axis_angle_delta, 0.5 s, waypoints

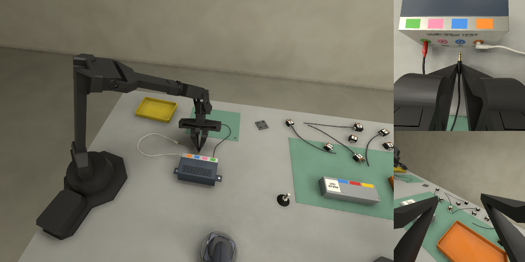R 297 -551 203, 78 63 -3, 60 -73 33, 66. L 297 171 31, -47 -17 -87, -19 98 -9, 6. Camera -90 28 659, 57 23 -79, 37 -93 0

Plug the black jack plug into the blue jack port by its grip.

right position: 0.0 0.0 0.0; rotation: -0.91 0.31 -0.26 0.1
left position: -1.5 -0.3 0.2; rotation: -0.56 -0.79 -0.24 0.1; gripper: 0.0
